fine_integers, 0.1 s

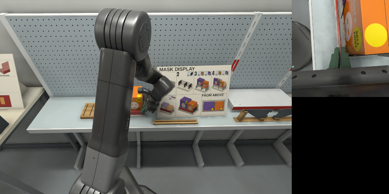R 342 -350 56, 37 32 -87, 81 -57 14, 4. Base. Head -36 42. Camera -102 -51 653, 60 -43 -67, -59 -81 0
34195,-35018,5580,-25858,-14106,-7495,394,0,0,0,-6289,7391

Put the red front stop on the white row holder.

34132,-34968,5570,-25826,-14116,-7511,1791,3,-13,3,-6283,7390
